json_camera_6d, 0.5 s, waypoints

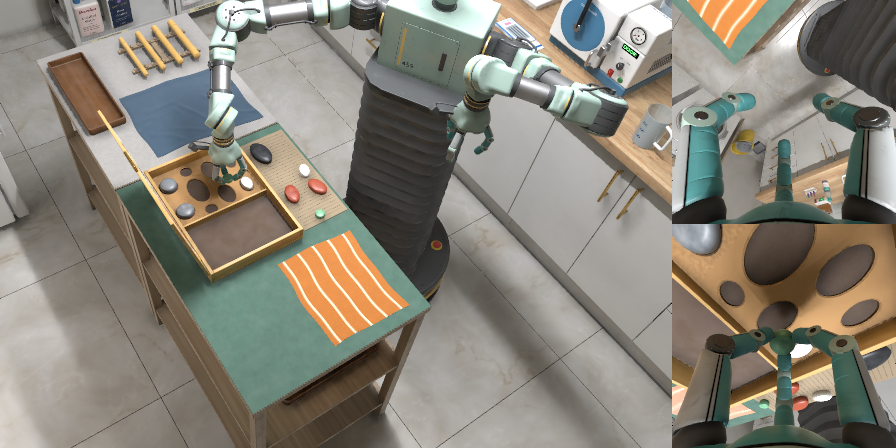R -324 -143 1954, -6 61 79, 53 -65 55, 26, tips 0 -22 146, 17 10 145, -18 11 146. L 310 -191 1636, -8 58 81, -43 -75 50, 73, tips 0 45 146, 39 -22 146, -39 -22 146. Base. Camera 1604, 9 -58 -81
{"right": {"position": [-0.324, -0.143, 1.954], "rotation": [-0.848, -0.449, 0.281, 0.526, -0.652, 0.546], "gripper": 0.026, "thumb": [0.000, -0.022, 0.146], "index": [0.017, 0.010, 0.145], "middle": [-0.018, 0.011, 0.146]}, "left": {"position": [0.310, -0.191, 1.636], "rotation": [-0.901, 0.300, -0.313, -0.425, -0.753, 0.502], "gripper": 0.073, "thumb": [0.000, 0.045, 0.146], "index": [0.039, -0.022, 0.146], "middle": [-0.039, -0.022, 0.146]}, "base": [0.000, 0.000, 0.000]}

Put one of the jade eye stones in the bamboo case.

{"right": {"position": [-0.366, -0.083, 1.910], "rotation": [-0.899, -0.374, 0.228, 0.433, -0.689, 0.582], "gripper": 0.011, "thumb": [0.000, -0.012, 0.142], "index": [0.008, 0.004, 0.141], "middle": [-0.008, 0.002, 0.141]}, "left": {"position": [0.311, -0.191, 1.636], "rotation": [-0.899, 0.307, -0.313, -0.431, -0.751, 0.501], "gripper": 0.074, "thumb": [0.000, 0.045, 0.147], "index": [0.039, -0.022, 0.146], "middle": [-0.039, -0.022, 0.146]}, "base": [0.000, 0.000, 0.000]}
